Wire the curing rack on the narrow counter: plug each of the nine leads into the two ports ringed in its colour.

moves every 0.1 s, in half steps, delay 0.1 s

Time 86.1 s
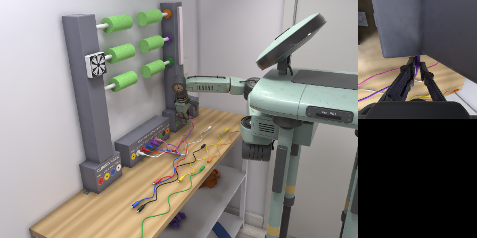C523 R507671644516594531545465582012e587620611

R496500502
R490502504
R487502505
R490502504
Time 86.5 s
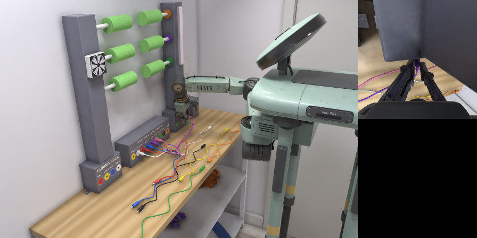C523 R506671644516594531545465582012e586620612

R492500506501500501500
R492500506
R490500504
R490500504501498501500
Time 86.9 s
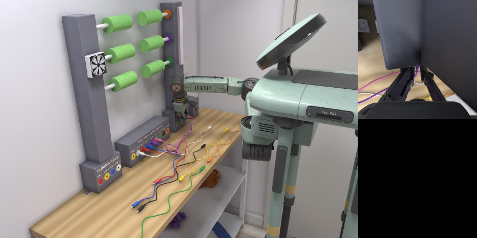C523 R504671645516594532545465582012e584621612

R489500506
R487500507502498504500
R487500507
R487500507
